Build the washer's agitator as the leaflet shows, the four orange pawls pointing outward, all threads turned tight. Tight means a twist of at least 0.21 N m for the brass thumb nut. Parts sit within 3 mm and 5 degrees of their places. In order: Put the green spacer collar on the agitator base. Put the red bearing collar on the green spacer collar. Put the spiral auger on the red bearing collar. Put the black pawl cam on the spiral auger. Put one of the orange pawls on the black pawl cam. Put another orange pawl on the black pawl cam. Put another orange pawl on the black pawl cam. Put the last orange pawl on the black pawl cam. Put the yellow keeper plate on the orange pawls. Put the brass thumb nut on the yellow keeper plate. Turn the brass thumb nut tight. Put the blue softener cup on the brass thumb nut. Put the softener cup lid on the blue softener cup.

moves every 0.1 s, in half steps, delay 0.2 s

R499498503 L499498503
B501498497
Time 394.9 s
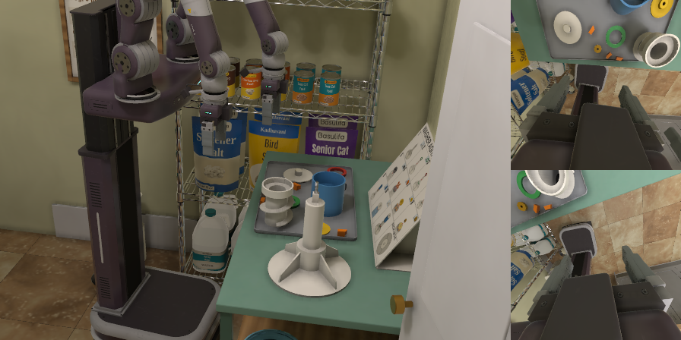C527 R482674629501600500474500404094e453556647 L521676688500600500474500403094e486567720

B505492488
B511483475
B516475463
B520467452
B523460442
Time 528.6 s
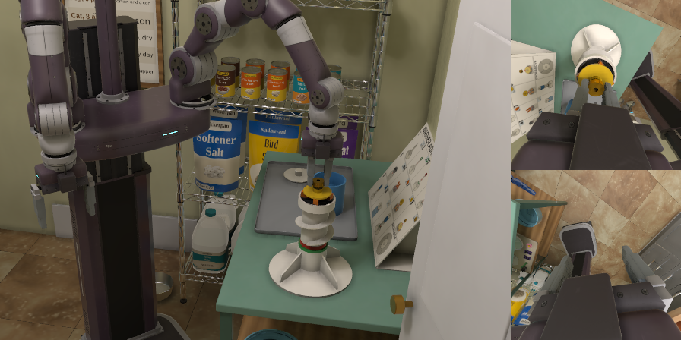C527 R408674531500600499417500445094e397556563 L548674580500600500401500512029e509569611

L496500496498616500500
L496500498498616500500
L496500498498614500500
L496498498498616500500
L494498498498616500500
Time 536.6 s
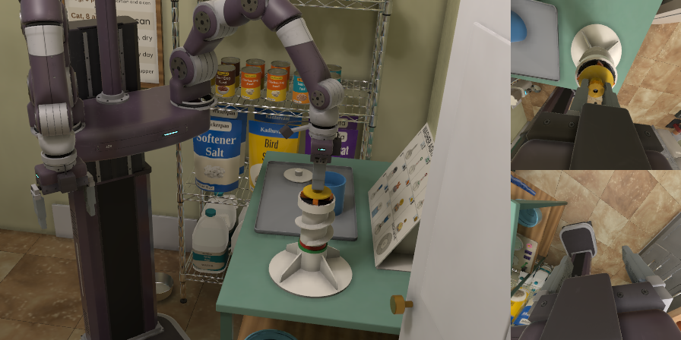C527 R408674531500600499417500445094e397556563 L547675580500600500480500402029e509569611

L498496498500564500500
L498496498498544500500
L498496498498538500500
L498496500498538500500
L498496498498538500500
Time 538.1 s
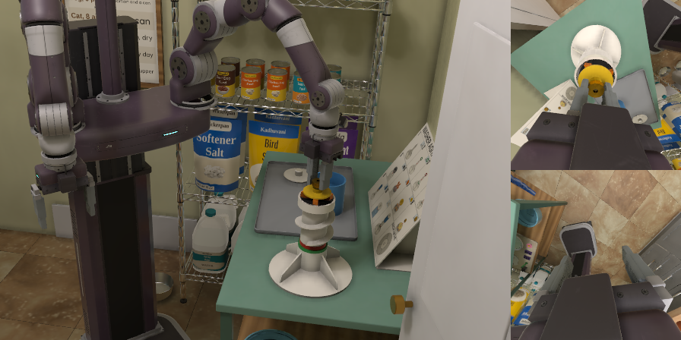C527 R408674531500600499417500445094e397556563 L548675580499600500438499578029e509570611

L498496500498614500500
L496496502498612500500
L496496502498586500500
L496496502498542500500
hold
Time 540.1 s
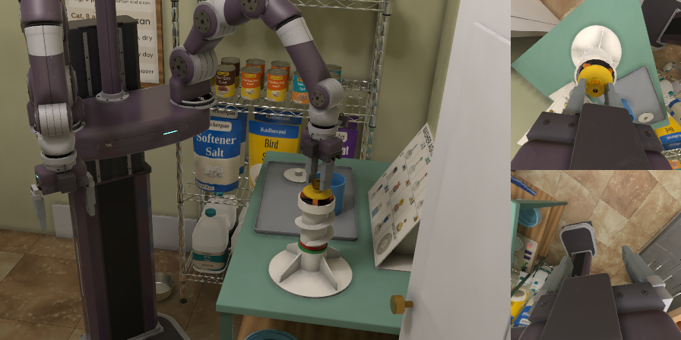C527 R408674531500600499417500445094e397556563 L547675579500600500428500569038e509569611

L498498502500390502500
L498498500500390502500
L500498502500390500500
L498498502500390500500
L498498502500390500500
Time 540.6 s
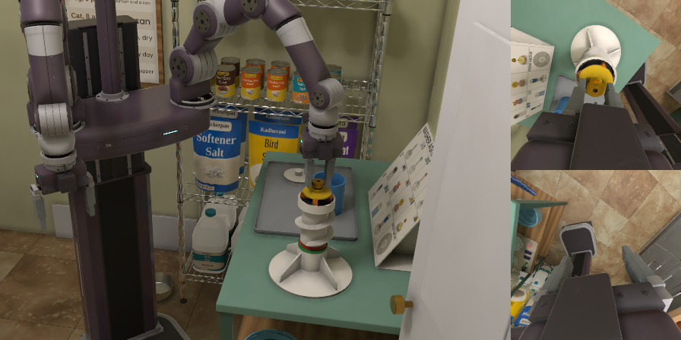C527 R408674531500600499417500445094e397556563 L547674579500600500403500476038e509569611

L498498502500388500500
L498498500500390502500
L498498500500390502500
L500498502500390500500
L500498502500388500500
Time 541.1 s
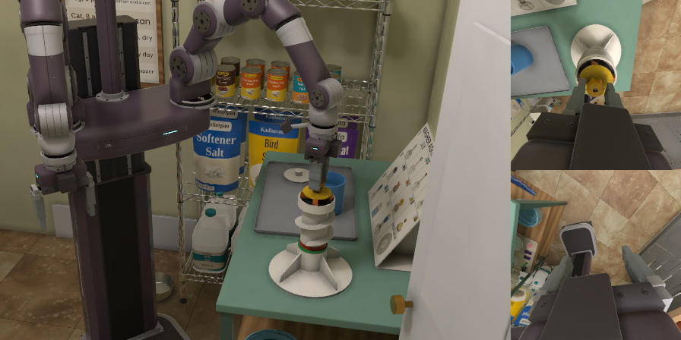C527 R408674531500600499417500445094e397556563 L547674579500600500459500409038e509569611

L498498502500390500500
L498498502500390500500
L498498502500388500500
L498498502500390500500
L498498502500390500500
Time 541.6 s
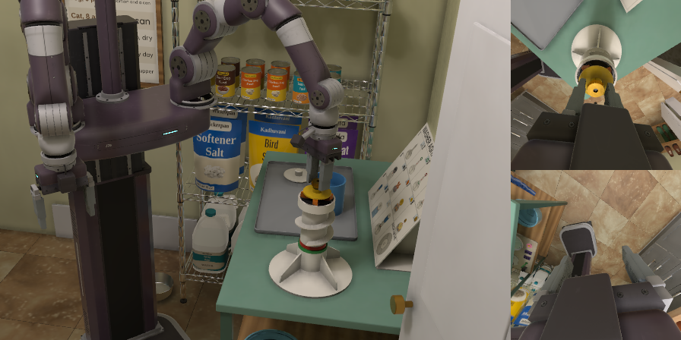C527 R408674531500600499417500445094e397556563 L547674579500600500563500423038e509569611

L498498500500390500500
L498498500500390500500
L498498502500390500500
L498498502500396500500
L498500502500424500500
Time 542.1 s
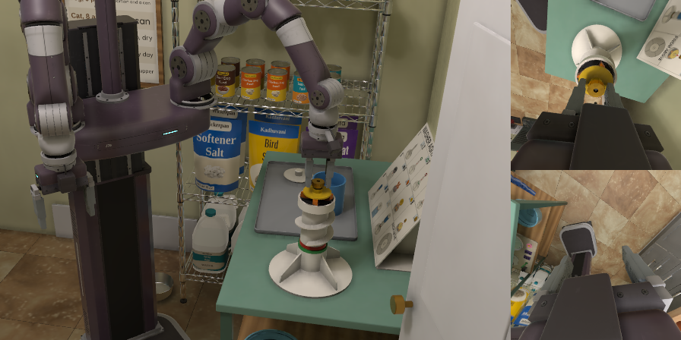C527 R408674531500600499417500445094e397556563 L547674579500600500599500512038e509569611

L498500502500454500500
L500500502500480500500
L500500502500494500500
hold
L498498502500500500483
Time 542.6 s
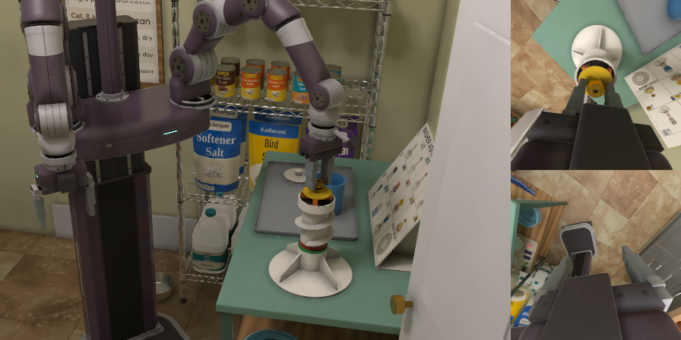C527 R408674531500600499417500445094e397556563 L548675579500600499582501558038e509569611

hold
hold
hold
hold
hold
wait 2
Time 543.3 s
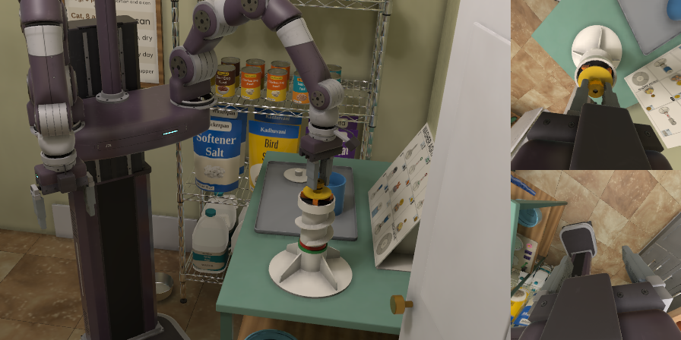C527 R408674531500600499417500445094e397556563 L547675580500600500581501558028e509569611

L498498500500512500500
L498498500500550500500
L498498500498590498500
L498498500498610498500
L498498500500612500500
L498498500500612500500
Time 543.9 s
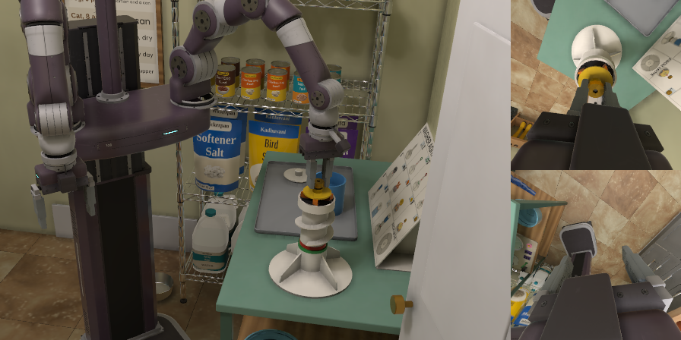C527 R408674531500600499417500445094e397556563 L547675580500600499598500517029e509569611

L498498500500614498500
L498498500498612500500
L498498500498612500500
L498498502498612498500
L498498502500614498500
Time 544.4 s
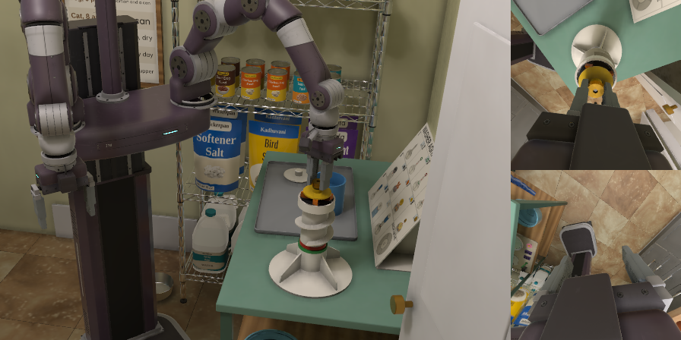C527 R408674531500600499417500445094e397556563 L548675579499600500566500425029e509569611

L498498502500614500500
L496498502500614500500
L496498502498612500500
L496498502498612500500
L496498502500614500500
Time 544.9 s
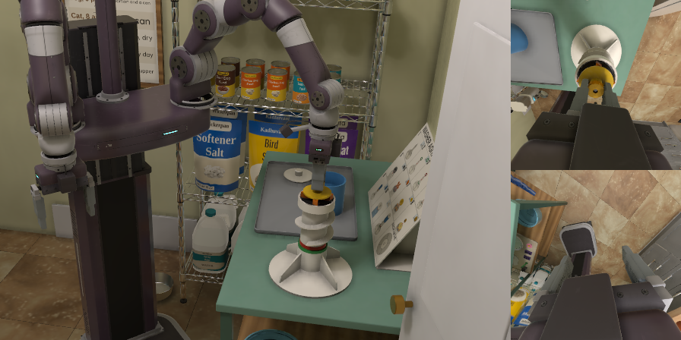C527 R408674531500600499417500445094e397556563 L548675579500600500470500405028e509569611

L498498502500614500500
L498496502498614500500
L498496502498614498500
L498496502498612498500
L498496502500614498500
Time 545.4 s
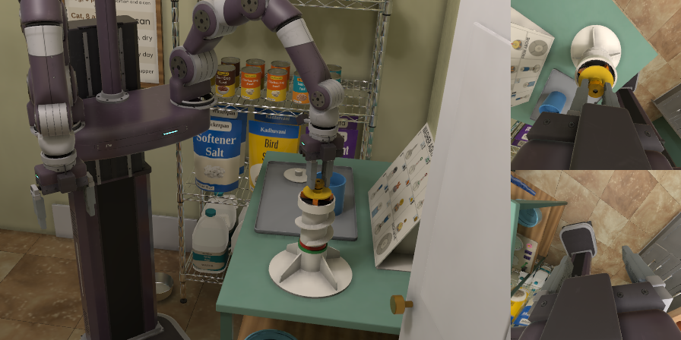C527 R408674531500600499417500445094e397556563 L548675579500600499403500476028e509570611

L498496502500612498500
L498496502500612498500
L498496502500614498500
L498496502500614498500
L498496502498614498500
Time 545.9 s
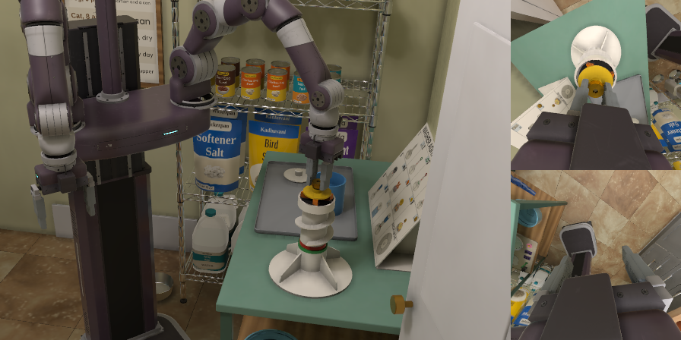C527 R408674531500600499417500445094e397556563 L547675579499600500429500571028e509570611

L498496502498614498500
L498496502498612498500
L498496502498602498500
L498496502498562500500
L498496502498522500500
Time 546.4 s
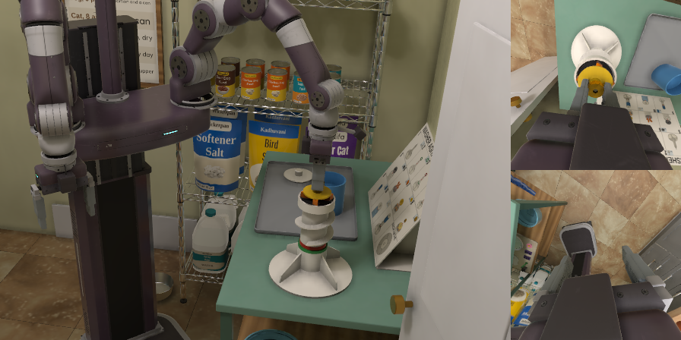C527 R408674531500600499417500445094e397556563 L547675579500600500524500597028e509570611

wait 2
L498496502500500500500
L498496502500500500510
L498496502500500500509
hold
L498498500500472500500
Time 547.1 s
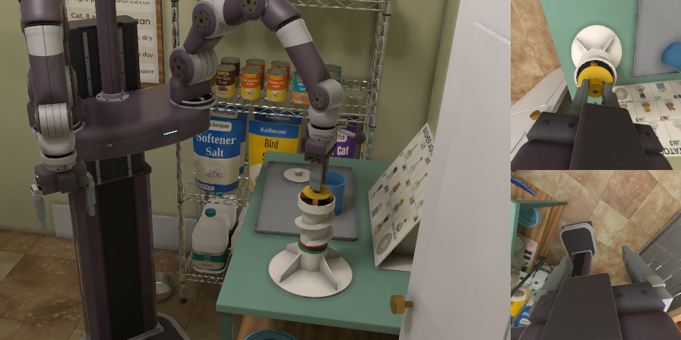C527 R408674531500600499417500445094e397556563 L547675579500600500541500591033e509570611

L498500500500428500500
L498500502500400500500
L498498502500392500500
L500498502500388500500
L498498502500388502500
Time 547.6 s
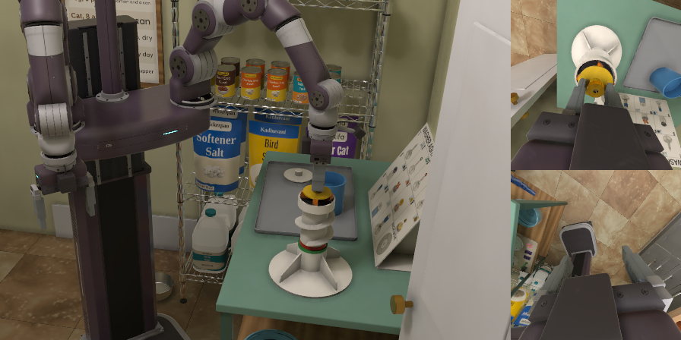C527 R408674531500600499417500445094e397556563 L547675579500600500500500600037e509570611

L498498502500390502500
L498498502500390500500
L500498502500390500500
L498498502500390500500
L498498500500388502500
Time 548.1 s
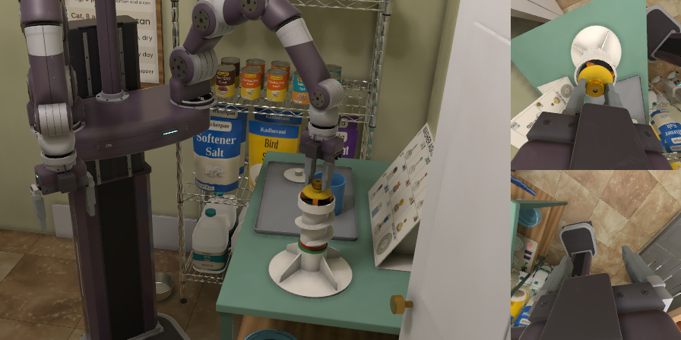C527 R408674531500600499417500445094e397556563 L547675579500600499415500553037e509570611

L498498500500390502500
L500498502500390500500
L498498502502390500500
L498498502500388502500
L498498502500390502500
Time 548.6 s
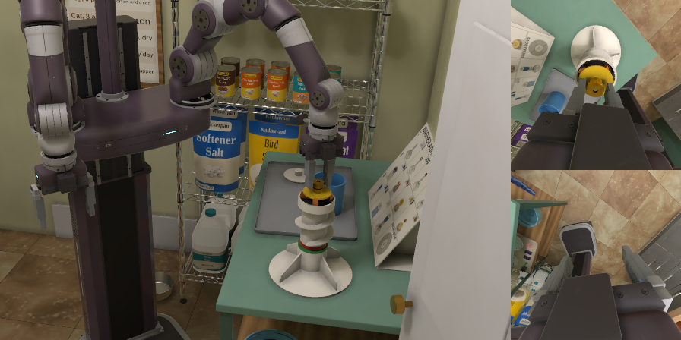C527 R408674531500600499417500445094e397556563 L548675579500600499410500457037e509570611

L498498502500390500500
L498498500500390500500
L498498500500388500500
L498498502500390500500
L500498502500390500500
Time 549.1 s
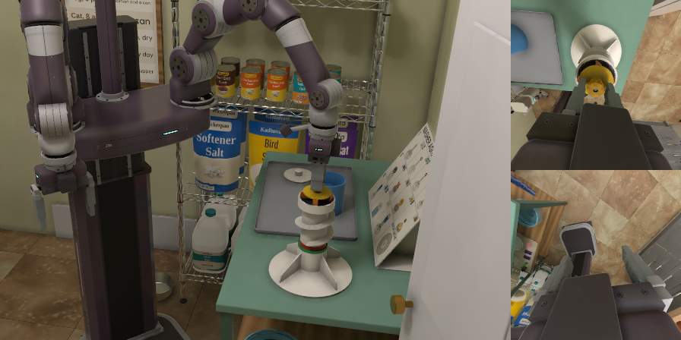C527 R408674531500600499417500445094e397556563 L547675579500600500488500401037e509570611

L500498502500390500500
L498498502500388500500
L498498502500390500500
L498498502500390500500
L498498502500390500500
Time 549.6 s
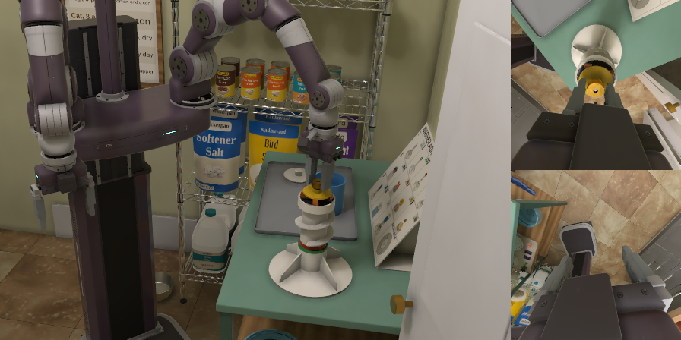C527 R408674531500600499417500445094e397556563 L547675579500600500578500437037e509570611

L498498500500390500500
L498498500500390500500
L500500502500408500500
L500500502500440500500
L498500502500468500500
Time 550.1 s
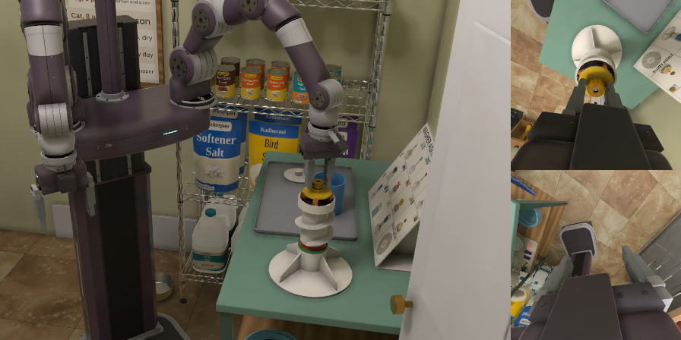C527 R408674531500600499417500445094e397556563 L547675579500600500595500532037e509570611

hold
hold
L498498502500500500483
hold
hold
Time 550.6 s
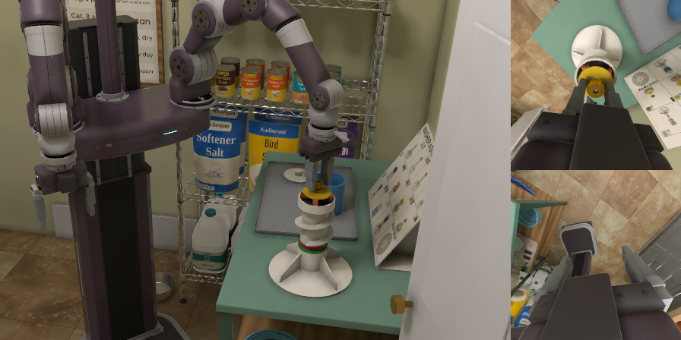C527 R408674531500600499417500445094e397556563 L547675579500600500581501558037e509570611

L498498500
hold
L498498500500528500500
L498498500500574500500
L498498500498604498500
L498498500498612498500
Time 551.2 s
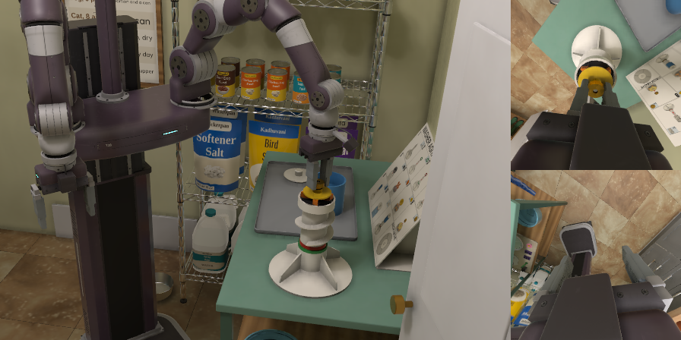C527 R408674531500600499417500445094e397556563 L547675580500600500589500546028e509570611

L498498500498612500500
L498498500500614500500
L498498500500614500500
L498498500500612498500
L498498500498612498500
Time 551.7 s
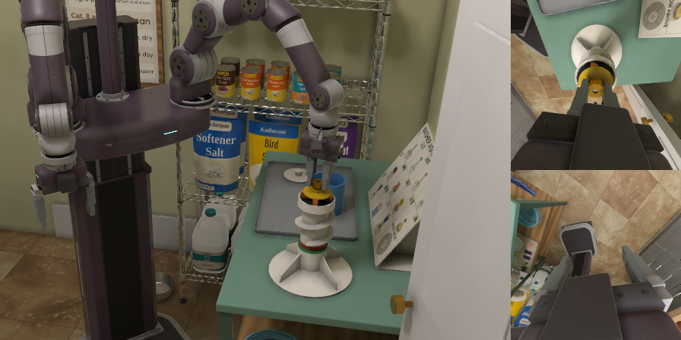C527 R408674531500600499417500445094e397556563 L548675580500600500586500448028e509570611

L498498500498614500500
L496498500498614500500
L496498502498614500500
L496498502498614500500
L496498502500612500500
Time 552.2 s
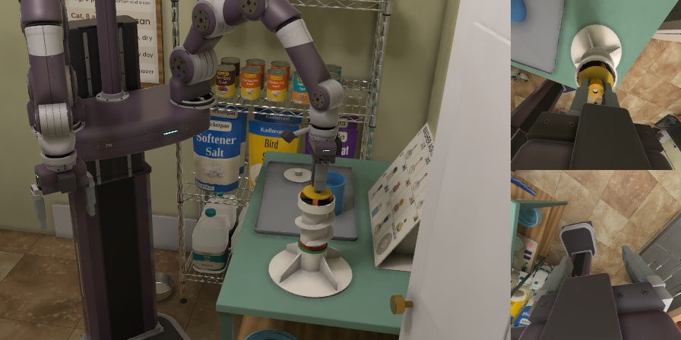C527 R408674531500600499417500445094e397556563 L548675579500600500500500400028e509570611

L496498502498612500500
L496498502498614500500
L498498502500614500500
L498498502500614500500
L498496502500614498500
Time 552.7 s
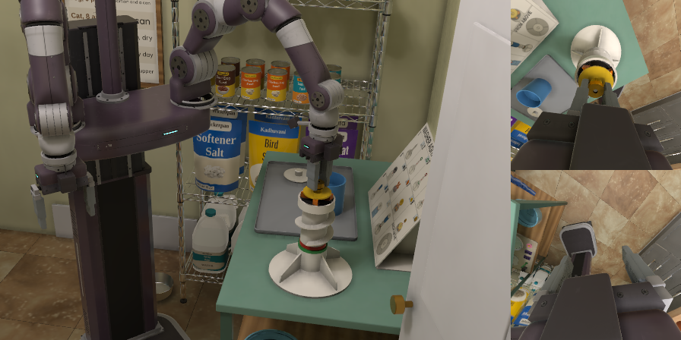C527 R408674531500600499417500445094e397556563 L548675579500600500414499448028e509570611

L498496502498612498500
L498496502498612498500
L498496502500614498500
L498496502500614498500
L498496502500612498500
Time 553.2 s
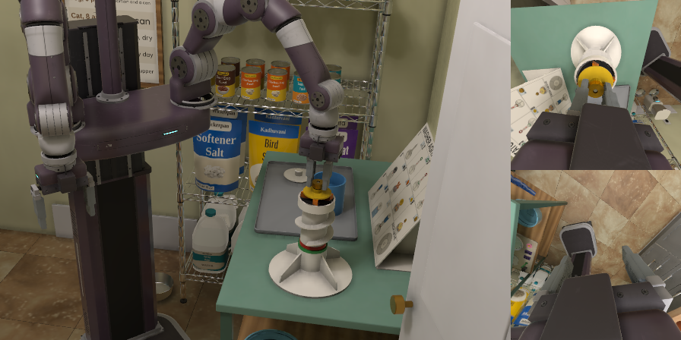C527 R408674531500600499417500445094e397556563 L547675579499600499411500546028e509570611

L498496502498614498500
L498496502498614498500
L498496502498614498500
L500496502498612498500
L500496502498584500500
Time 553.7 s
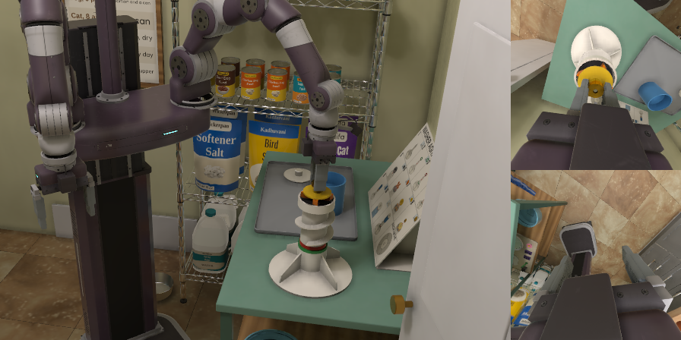C527 R408674531500600499417500445094e397556563 L547675579500600500494500600028e509570611

L498496502498540500500
hold
hold
hold
hold
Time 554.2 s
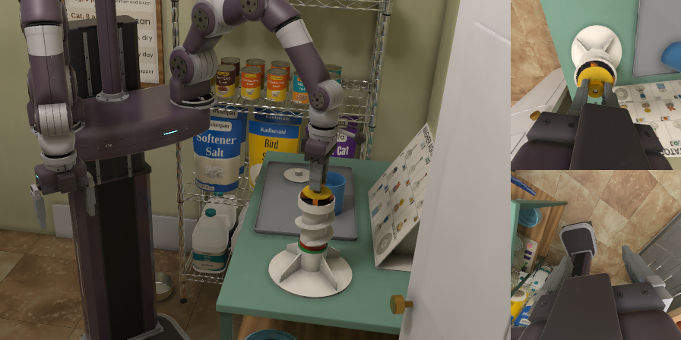C527 R408674531500600499417500445094e397556563 L547675579500600500541500591028e509570611

hold
L498494502
hold
hold
L498494502500500500510
L498494502500500500509
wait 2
L498500500500490500500
L498498500500452500500
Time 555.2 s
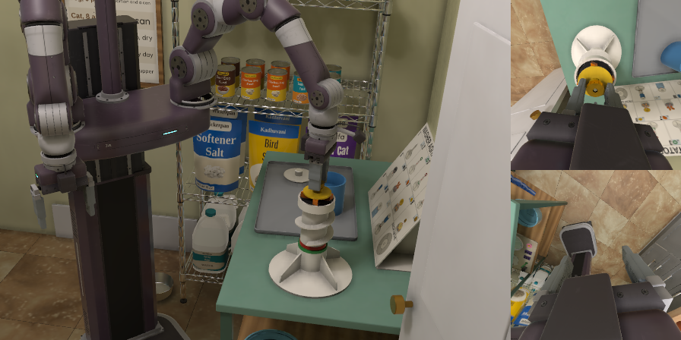C527 R408674531500600499417500445094e397556563 L547675580500600500541500591037e509570612

L498498502500412500500
L498498502500392500500
L498498502500390500500
L498498502500390500500
L500498502500388500500
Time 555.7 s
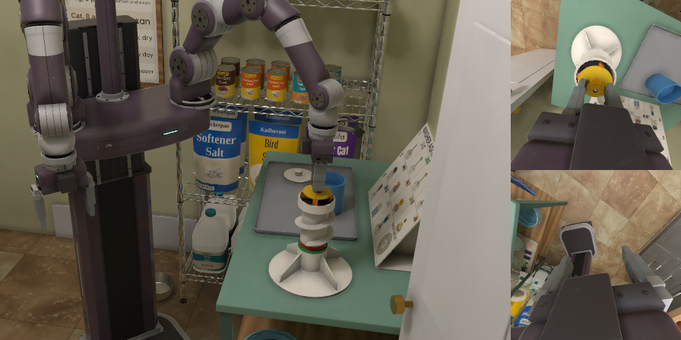C527 R408674531500600499417500445094e397556563 L547675579500600500489500599037e508570612

L500498502500388500500
L498498502500388502500
L498498502500390502500
L498498502500390500500
L498498500500390500500
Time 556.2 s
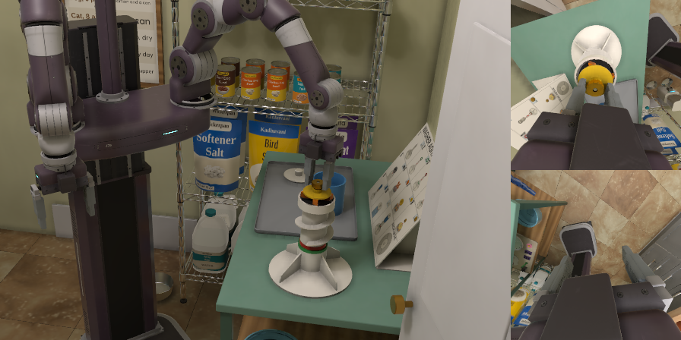C527 R408674531500600499417500445094e397556563 L547675580500600499410500544037e508570612

L498498500500390500500
L498498502500388502500
L498498502500390502500
L500498502500390500500
L500498502500388500500
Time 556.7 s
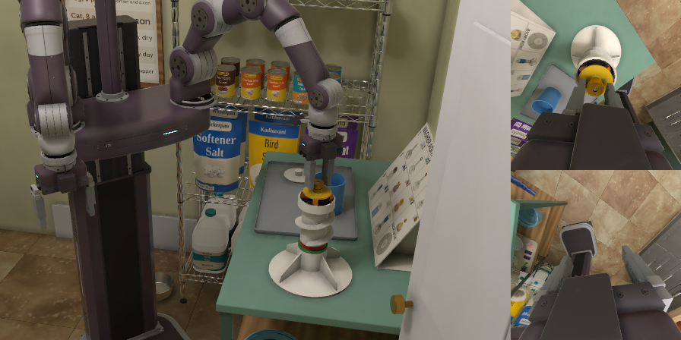C527 R408674531500600499417500445094e397556563 L547675579500600499415500448037e508570612

L498498502500390502500
L498498502500390502500
L498500500500390500500
L498500500500390500500
L498498502500390500500
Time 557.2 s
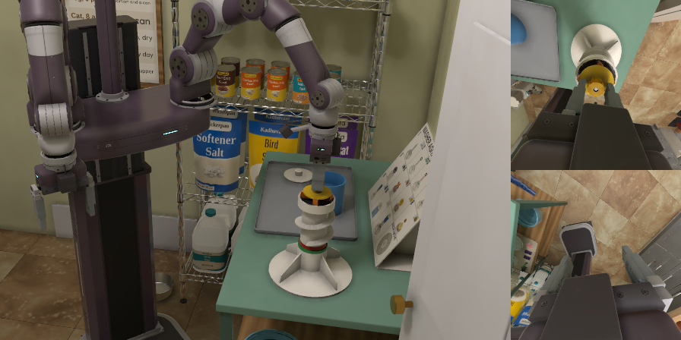C527 R408674531500600499417500445094e397556563 L547675580500600499498499400037e509570612

L498496502500390500500
L498498502500388500500
L498498502500390500500
L500498502500390500500
L498498502500390500500
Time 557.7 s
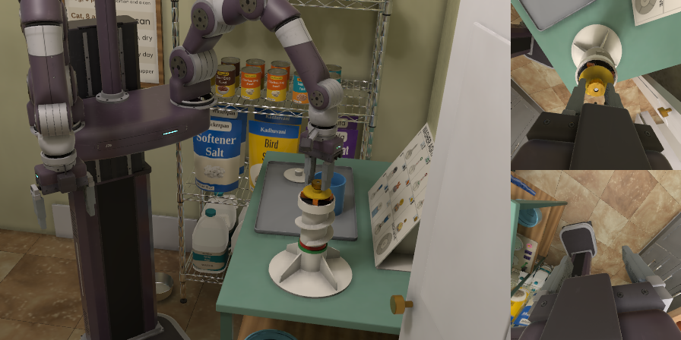C527 R408674531500600499417500445094e397556563 L547675579500600500584500445037e508570612

L498498502500388500500
L498498500500396500500
L500500500500424500500
L498500502500454500500
L498500502500480500500
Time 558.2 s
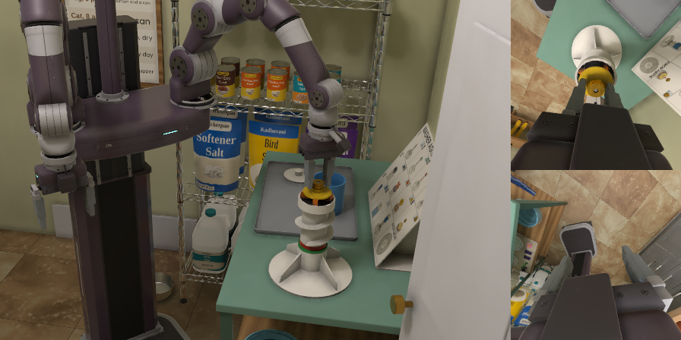C527 R408674531500600499417500445094e397556563 L547675580500600500592500540037e508570612

hold
hold
L498498502500500500484
hold
hold
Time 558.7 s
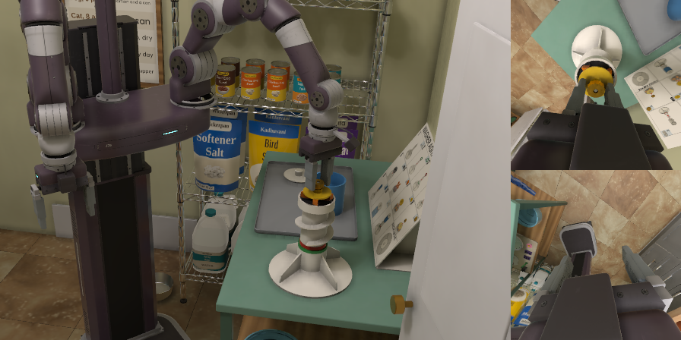C527 R408674531500600499417500445094e397556563 L547675579500600500581500558037e509570611

hold
L498498502500510500500
L498498502500548500500
L498498502500586500500
L498498502498604500500
